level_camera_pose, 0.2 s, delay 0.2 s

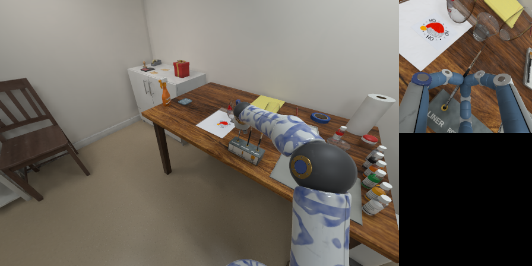R 233 454 663, 27 69 67, 92 3 -39, 1, tips 0 -13 134, 5 3 134, -6 3 135. Base. Camera 580, 0 61 79, 100 0 0
R558614416527569567592503461001t500500500i500500500m500500500 B500500500

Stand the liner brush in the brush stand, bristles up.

R556611410528569566592500461000t500506496i492495493m509495493
